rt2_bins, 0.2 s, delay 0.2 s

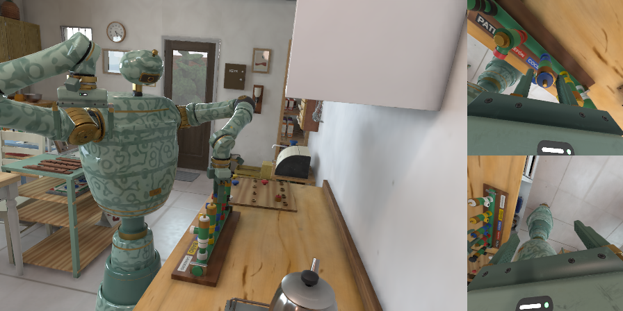R 252 -331 442, 0 0 -100, -49 -87 0, 110. L 409 71 188, -1 0 -100, 81 -58 -1, 46. Base. Camera 999 -735 619, -53 80 -26, 82 57 8

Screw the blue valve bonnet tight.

0 128 128 128 128 128 128 0 128 128 128 128 128 129 158 128 128 128
